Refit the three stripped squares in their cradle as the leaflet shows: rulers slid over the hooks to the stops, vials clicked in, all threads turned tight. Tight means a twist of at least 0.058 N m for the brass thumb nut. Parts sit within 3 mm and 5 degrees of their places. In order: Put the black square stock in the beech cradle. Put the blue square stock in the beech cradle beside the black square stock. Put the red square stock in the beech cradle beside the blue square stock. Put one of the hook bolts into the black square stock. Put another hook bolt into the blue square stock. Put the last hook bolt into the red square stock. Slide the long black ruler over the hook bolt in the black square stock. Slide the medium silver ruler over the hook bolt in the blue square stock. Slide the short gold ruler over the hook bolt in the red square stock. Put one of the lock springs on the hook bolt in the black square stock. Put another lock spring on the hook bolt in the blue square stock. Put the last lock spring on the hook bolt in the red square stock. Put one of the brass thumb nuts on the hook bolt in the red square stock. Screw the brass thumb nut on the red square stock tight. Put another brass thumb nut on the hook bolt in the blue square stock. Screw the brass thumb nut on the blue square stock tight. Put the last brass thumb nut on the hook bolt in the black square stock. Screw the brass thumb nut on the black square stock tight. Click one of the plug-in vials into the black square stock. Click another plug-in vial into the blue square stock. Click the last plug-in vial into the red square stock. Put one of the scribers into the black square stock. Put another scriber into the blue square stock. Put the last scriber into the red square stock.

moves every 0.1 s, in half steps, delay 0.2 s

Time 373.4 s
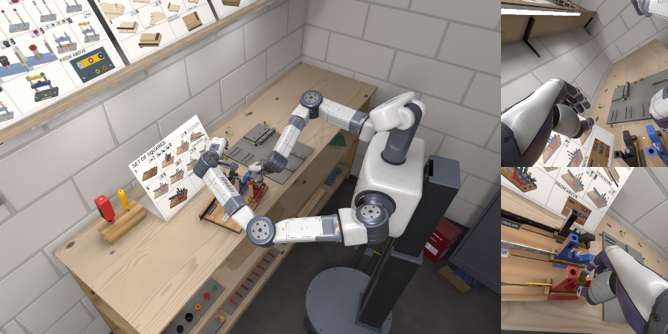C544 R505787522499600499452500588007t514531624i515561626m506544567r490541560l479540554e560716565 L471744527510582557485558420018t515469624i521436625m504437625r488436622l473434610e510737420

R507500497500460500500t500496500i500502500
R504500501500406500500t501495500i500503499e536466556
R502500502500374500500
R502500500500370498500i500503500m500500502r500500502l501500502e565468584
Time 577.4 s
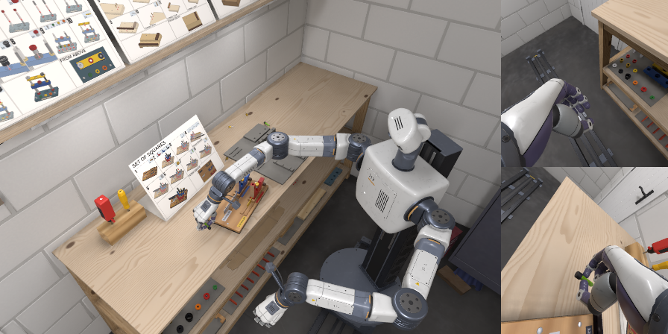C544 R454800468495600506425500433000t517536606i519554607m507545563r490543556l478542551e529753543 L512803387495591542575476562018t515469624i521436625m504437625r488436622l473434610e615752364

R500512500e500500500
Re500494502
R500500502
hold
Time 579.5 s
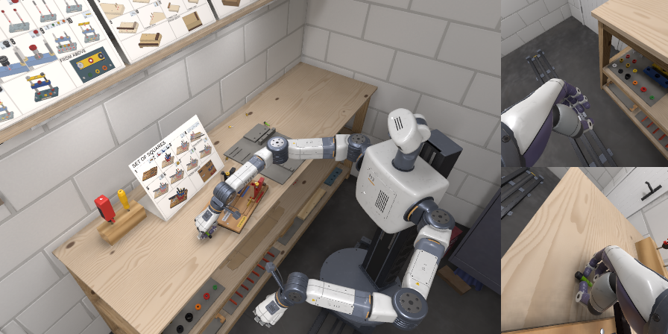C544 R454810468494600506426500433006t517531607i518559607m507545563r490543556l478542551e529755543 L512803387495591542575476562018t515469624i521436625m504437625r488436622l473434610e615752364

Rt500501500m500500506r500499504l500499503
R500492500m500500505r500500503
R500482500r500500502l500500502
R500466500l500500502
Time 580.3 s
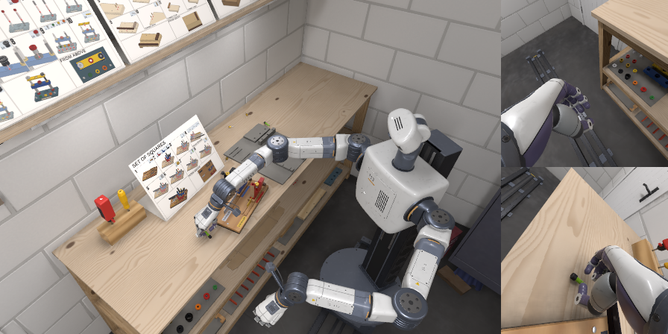C544 R454804468494600506426500433009t517530606i518564608m507544574r490541565l478539558e529752543 L512803387495591542575476562018t515469624i521436625m504437625r488436622l473434610e615752364

hold
hold
R502496498504510503500t500496500i500504500
R505494497509524506500
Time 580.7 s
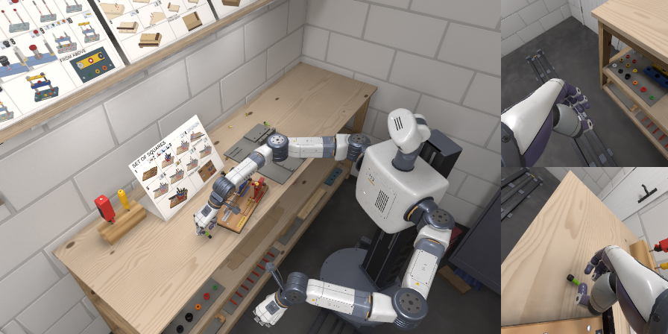C544 R453803468494600506426500433009t517530606i518564608m507544574r490540566l479539559e529752543 L512803387495591542575476562018t515469624i521436625m504437625r488436622l473434610e615752364

R505490493515538509500
R506492491518546512500
R506490491520548512500
R506492491520544510500e502478437 Le500502500
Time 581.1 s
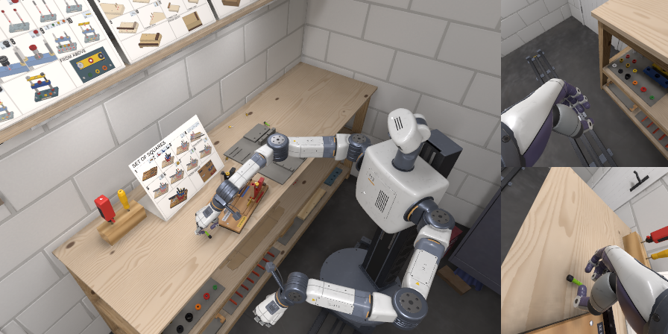C544 R454801467492598516413501451015t517526606i518568608m507544574r490540566l479539559e528749539 L512803387495591542575476562018t515469624i521436625m504437625r488436622l473434610e615752364

R503494494517536507500
R503498496511524504500
R500500498508514501500
hold
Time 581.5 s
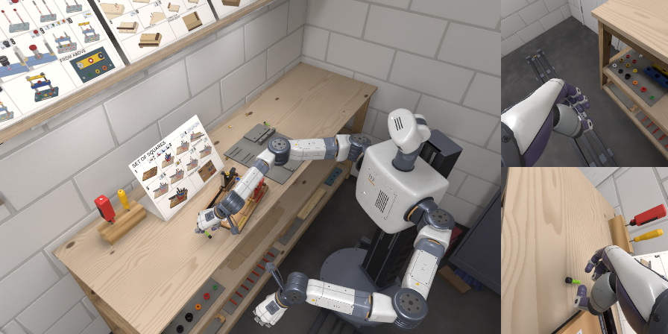C544 R455800467492596528404500474015t517526606i518568608m507544574r490540566l479539559e529746529 L512803387495591542575476562018t515469624i521436625m504437625r488436622l473434610e615752364

hold
hold
R502508500504486503500
R504514499509474506500
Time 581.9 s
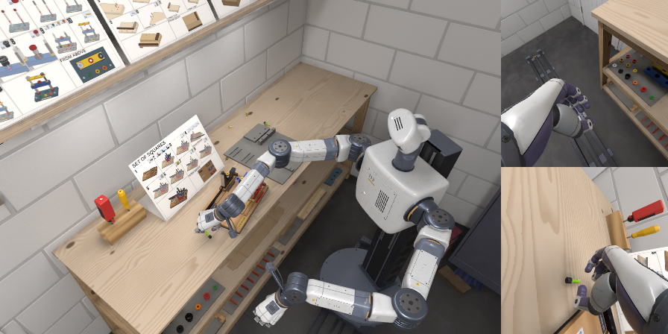C544 R455800467493595530403500476015t517526606i518568608m507544574r490540566l479539559e529746527 L512803387495591542575476562018t515469624i521436625m504437625r488436622l473434610e615752364

R504520499513466507500
R502520498515466507500
R502522498513466507500
R504522499513466507500
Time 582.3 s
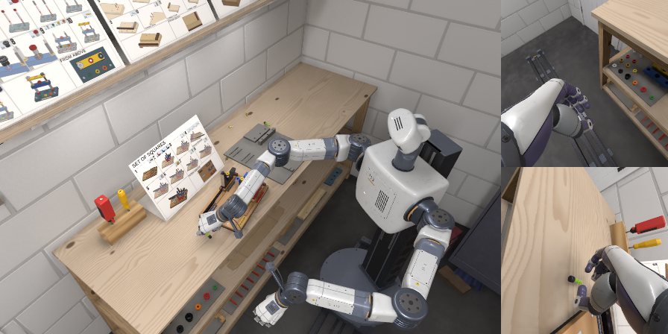C544 R455803467483592535409499458015t517526606i518568608m507544574r490540566l479539559e529748531 L512803387495591542575476562018t515469624i521436625m504437625r488436622l473434610e615752364

R504522499513466507500e498500520
R502520500513470507500
R502516498509480506500
R500514500
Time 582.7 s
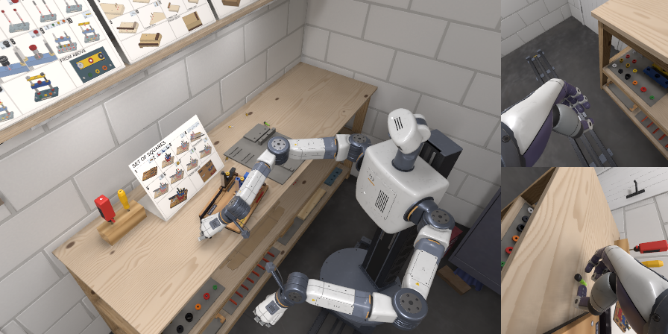C544 R455807467470588538421500439015t517526606i518568608m507544574r490540566l479539559e528748534 L512803387495591542575476562018t515469624i521436625m504437625r488436622l473434610e615752364

R500514500500498500500
R500512502
R500508500
hold
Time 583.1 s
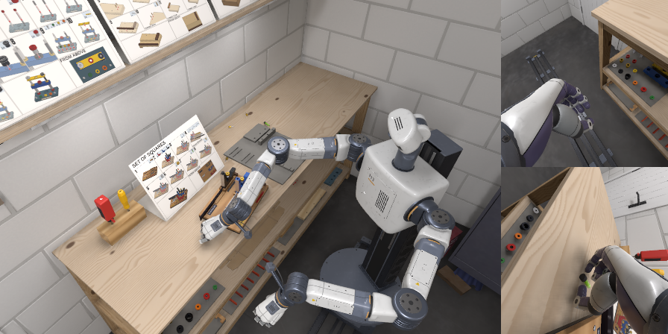C544 R455810466468587538423500436015t517526606i518568608m507544574r490540566l479539559e528749535 L512803387495591542575476562018t515469624i521436625m504437625r488436622l473434610e615752364

hold
Rt500505500i500496500
hold
Ri500496500
Ri500496500
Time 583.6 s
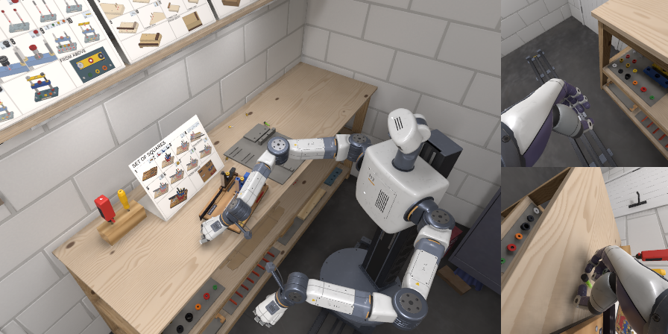C544 R455810466468587538423500436010t517529606i518565607m507544574r490540566l479539559e528750535 L512803387495591542575476562018t515469624i521436625m504437625r488436622l473434610e615752364

Rt500501500i500496500
Rt500502500i500496500
Rt500503500i500496501
Rt500503500i500496501
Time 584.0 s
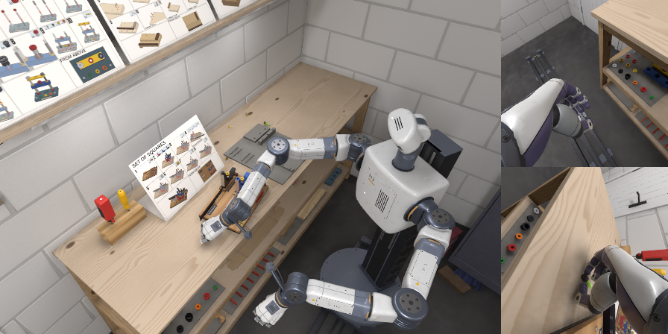C544 R455810466468587538423500436005t517532606i518561607m507544574r490540566l479539559e528750535 L512803387495591542575476562018t515469624i521436625m504437625r488436622l473434610e615752364

Rt500503500i500495500
Rt500499499i500499499
Rt501502498i501497498m500500498r500501498l500500499
Rm500500497r500500497l500500497
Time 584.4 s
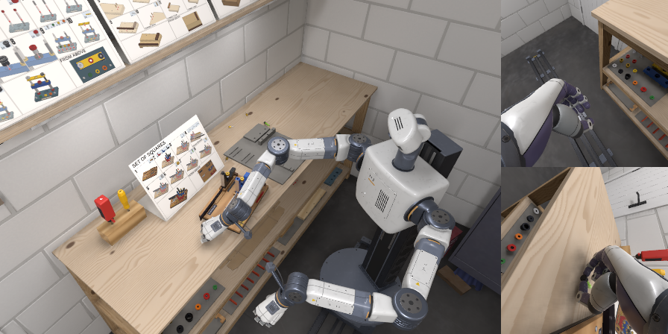C544 R455810466468587538423500436002t517533607i518558608m507544574r490540566l479539559e528749535 L512803387495591542575476562018t515469624i521436625m504437625r488436622l473434610e615752364

Rm500500497
Rt500501500i500498500m500500497r500500497l500500498
R500500500m500500497l500501498
R500494500r500501498
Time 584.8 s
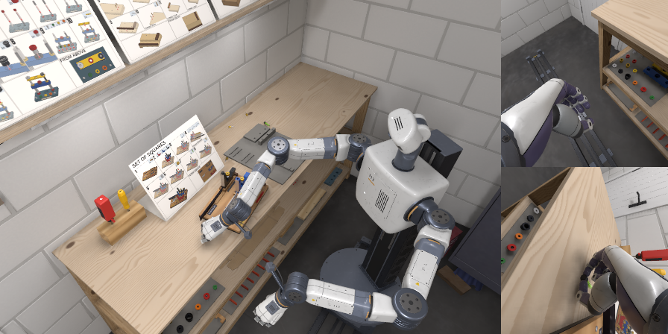C544 R455810466468587538423500436002t518534606i519558607m507544570r490540563l479540556e528750535 L512803387495591542575476562018t515469624i521436625m504437625r488436622l473434610e615752364

R500486500
R500474500
R500466500
R500472500
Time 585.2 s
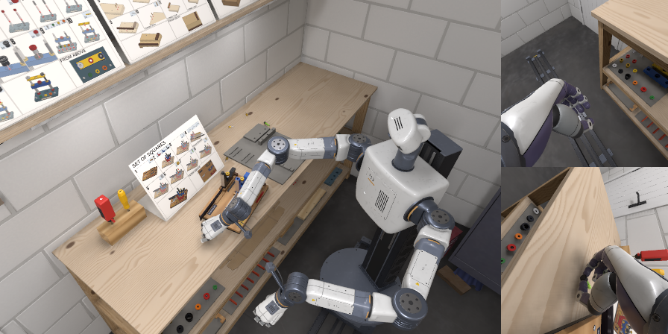C544 R455808466468587538423500436002t518534606i518558608m507544568r491541561l479541555e528748535 L512803387495591542575476562018t515469624i521436625m504437625r488436622l473434610e615752364

hold
hold
hold
R504482511493510495500
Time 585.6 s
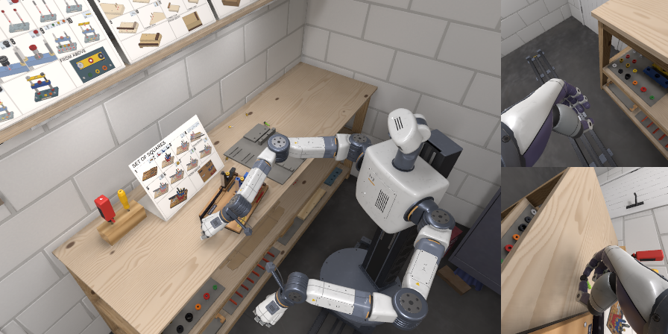C544 R456804466468587538423500436002t518534606i518558608m507544568r491541561l479541555e528747536 L512803387495591542575476562018t515469624i521436625m504437625r488436622l473434610e615752364

R510464524486520489500t500502499i501497498m500500499r499501499
R515448541475534483500t500504499i501496498m500500498r499501498l500500499
R520448553467542480500e502476553
R523448561461550480500t500504498i500496498m500500498r500500498l500500498e507480571
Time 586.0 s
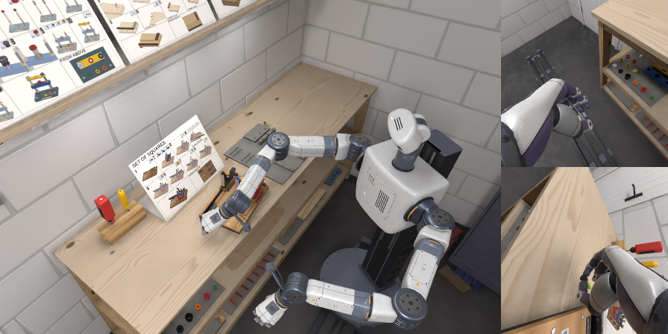C544 R457799470478591534416500445002t518534606i519557608m507544567r490542560l478541555e528745540 L512803387495591542575476562018t515469624i521436625m504437625r488436622l473434610e615752364

R525452564459552482500t500505498i500495498r500501498e510482575
R526456564456552486500i501494497m500501498r500501498l500501498
R526458564456550487500t500506497m500501498r500501498
R528460564454550493500t501507497i502493497
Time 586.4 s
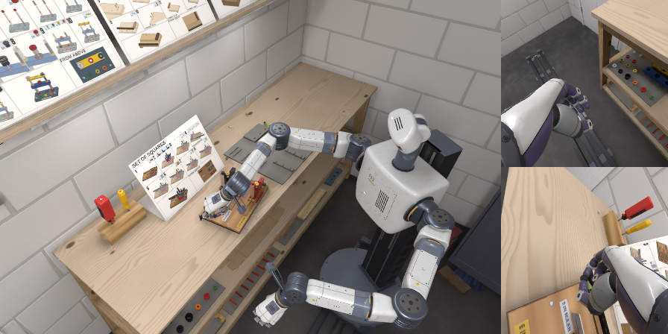C544 R463790481496599511403499476001t517534606i518557608m507544565r490542558l478541552e530741554 L512803387495591542575476562018t515469624i521436625m504437625r488436622l473434610e615752364

R530462565454550497500t501508496i502492496m500500499
R531464563453552501500
R533466563455552504500m500500499l501500499
R533466563456552508500
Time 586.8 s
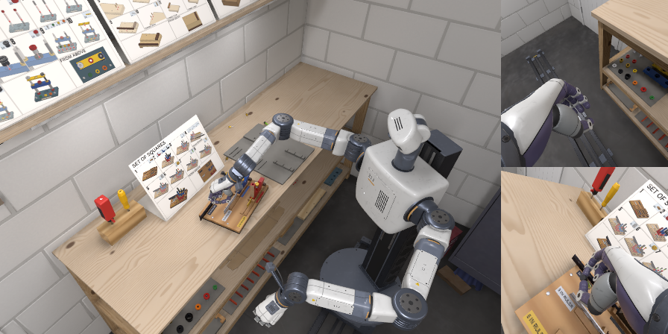C544 R469782492497598480401499510001t517535606i520557608m507545563r490543557l478542552e536743572 L512803387495591542575476562018t515469624i521436625m504437625r488436622l473434610e615752364

R535468562457550512500
R535472560458550516500e549508574
R535474560457552520500e548506566
R535474560461552525500t501506497i500493496
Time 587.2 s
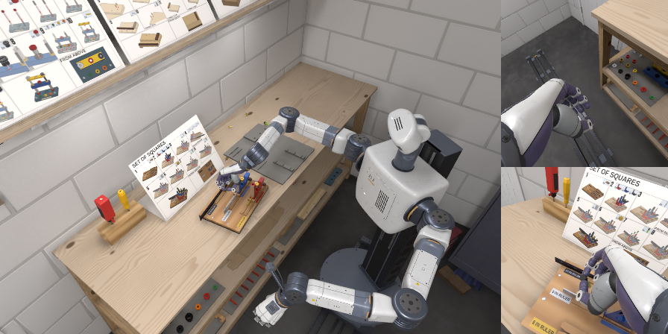C544 R475775504478587457410499544001t517535606i520557608m507545563r490543556l478542551e545745588 L512803387495591542575476562018t515469624i521436625m504437625r488436622l473434610e615752364

R536478558463550525500t501505498i500494497r500501499
R537482554468548529500t501506497i500494496
R534488547472546529500t501507497i501493496
R524498535479534525500
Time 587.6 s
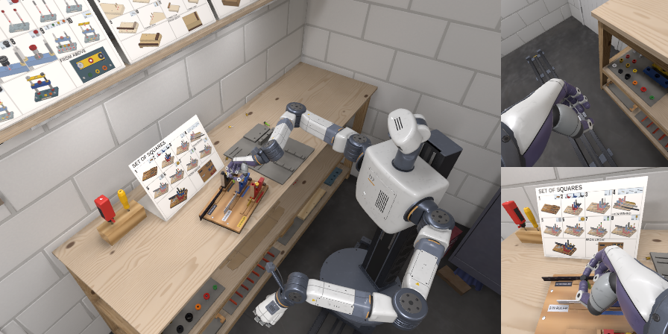C544 R481770515448569449430500571001t518534606i518557608m507545563r490543556l478542551e553747598 L512803387495591542575476562018t515469624i521436625m504437625r488436622l473434610e615752364

R516506523485524515500
R506508511493512507500i501494496
Rt501504499i501496498
R500502500t501503499i501497498m500500501r500499501l500500501
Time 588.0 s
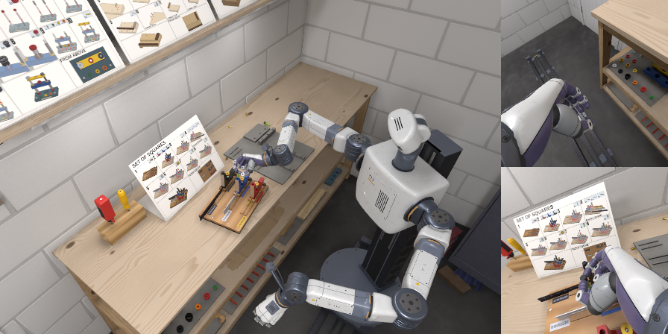C544 R484769520431556453444501583001t518534606i518557608m507545563r490544556l478542551e555749600 L512803387495591542575476562018t515469624i521436625m504437625r488436622l473434610e615752364

Rt500503499
Rm500500502r500499501l500500502
Rr500500501
hold
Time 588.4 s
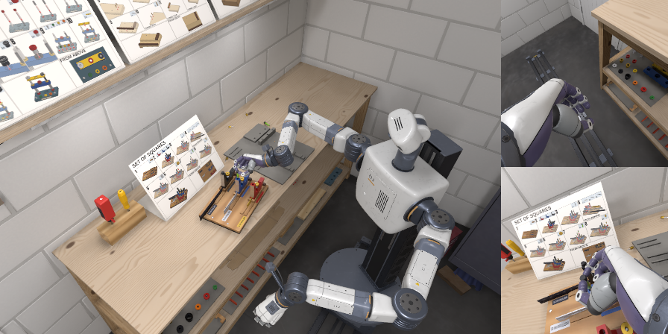C544 R484770520431556453444501583002t518534607i519557608m507545564r490542557l478542552e555749600 L512803387495591542575476562018t515469624i521436625m504437625r488436622l473434610e615752364

R498504502493500495500
R498506502485500491500
R498504502485500491500
hold
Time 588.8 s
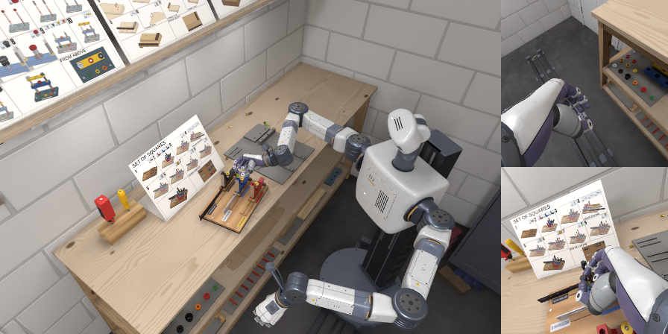C544 R484770520433556451444506583002t518534607i519557608m507545565r490543558l478542553e556749600 L512803387495591542575476562018t515469624i521436625m504437625r488436622l473434610e615752364

R500500500
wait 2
R500504500
R500506500498500500500
R500506500
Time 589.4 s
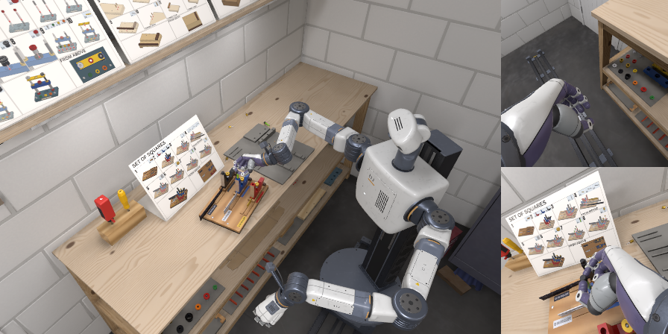C544 R483770521434555449444510583002t518534607i519557608m507545565r490543558l478542553e556749601 L512803387495591542575476562018t515469624i521436625m504437625r488436622l473434610e615752364

R500506500
R500506500
R500508500
hold
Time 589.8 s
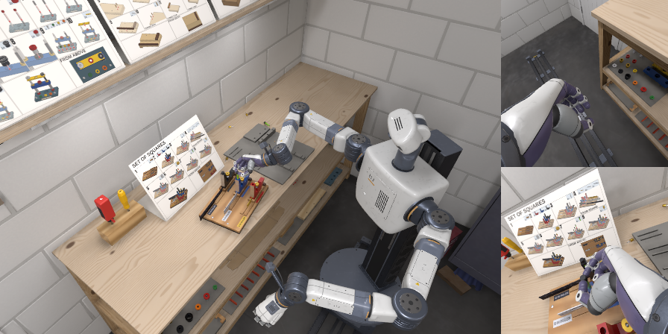C544 R484772520434555449444510583002t518534607i519557608m507545565r490543558l478542553e556749601 L512803387495591542575476562018t515469624i521436625m504437625r488436622l473434610e615752364

hold
R500502500500500498500t500504498
Rt500505498i500496498
Ri500495498m500500499r500500499l501500499
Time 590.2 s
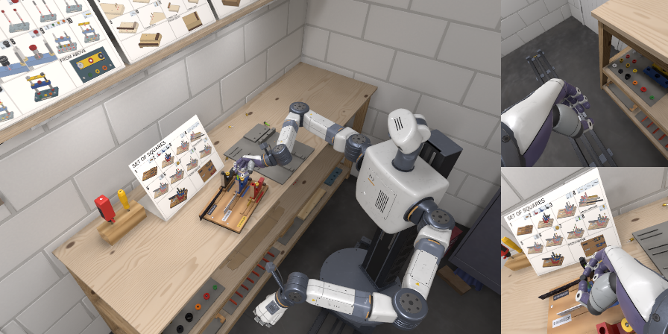C544 R484772520434555449444510582002t518534606i519557607m507545565r490543558l478542553e556749601 L512803387495591542575476562018t515469624i521436625m504437625r488436622l473434610e615752364

Rt500506497i501494497
Rt500507497i501493497m500500498l500500499
R500508500t500508496r499501499
R500518500
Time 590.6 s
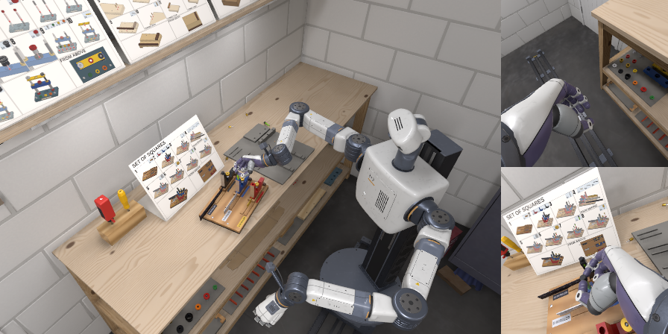C544 R484772520434555449445511583001t518534606i519557607m507545564r490543557l479542552e556749601 L512803387495591542575476562018t515469624i521436625m504437625r488436622l473434610e615752364

R500528500
R500534500t499507497
R500534500
R498518500i501496499
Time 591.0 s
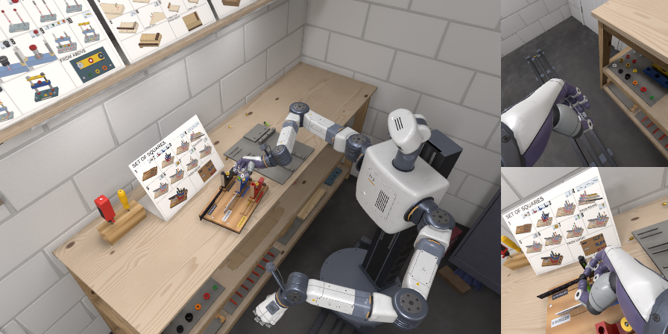C544 R484775521434555449445511583000t520535606i519556607m507545563r489543556l478542551e556750601 L512803387495591542575476562018t515469624i521436625m504437625r488436622l473434610e615752364

R500510500t500503499i500497499l500500499
Ri500497500
Rt500504499i500496499
Rt501505499i501495499
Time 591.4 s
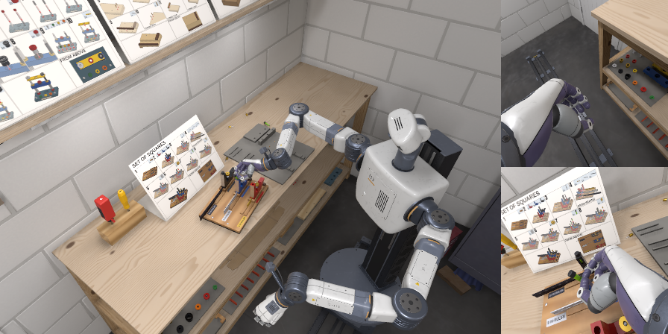C544 R484779521434555449445511583000t518540604i519551605m507545563r489543556l478542551e557751601 L512803388495591542575476562018t515469624i521436625m504437625r488436622l473434610e615752364

hold
hold
Rt500501499i500500499m500500503r500499501l501500501
Rt500494501i499508501m499499506r500499504l501499503
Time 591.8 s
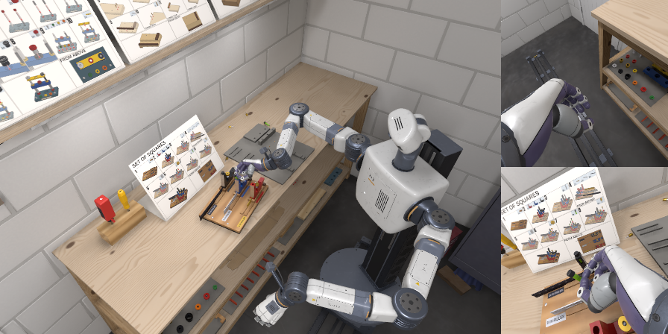C544 R484779521434555449445511583000t518540605i520551606m507545563r489543556l478542551e557751601 L512803388495591542575476562018t515469624i521436625m504437625r488436622l473434610e615752364

Rt499489502i498514502m499499510r500498505l501498507
Rt499489503i498513502m500499508r500498508l500498505
Ri498510502m500500505
Rt500497500i498507501r501499503l500500502
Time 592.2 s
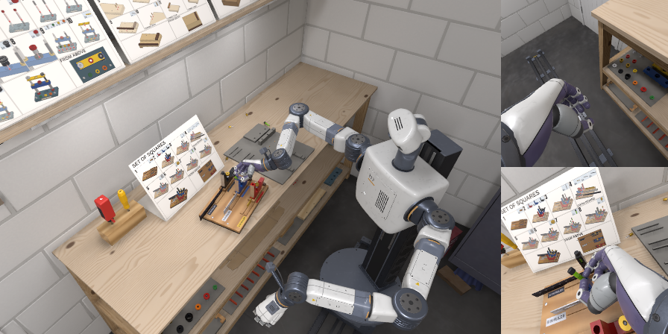C544 R484779520434555449444511582004t518533606i519561607m506543571r490541561l478540556e557751601 L512803387495591542575476562018t515469624i521436625m504437625r488436622l473434610e615752364

Rr500500501l501500502
R498500500i499501500r500500501
R500490500i500497500l501500501
R500482500
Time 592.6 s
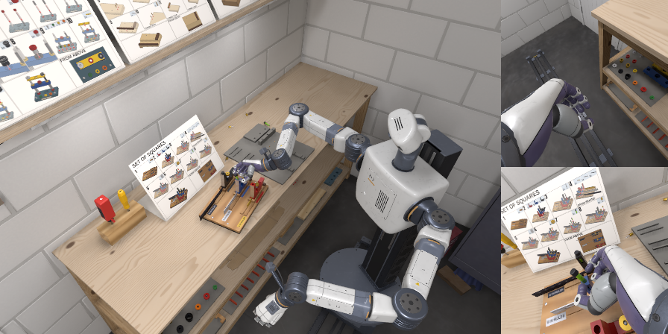C544 R483779521434555449445511583013t517528607i517569608m506544574r490540566l478539558e556751601 L512803387495591542575476562018t515469624i521436625m504437625r488436622l473434610e615752364

R500478500l500500501
R501480496i500499500
R508488481e487492491
R514496468
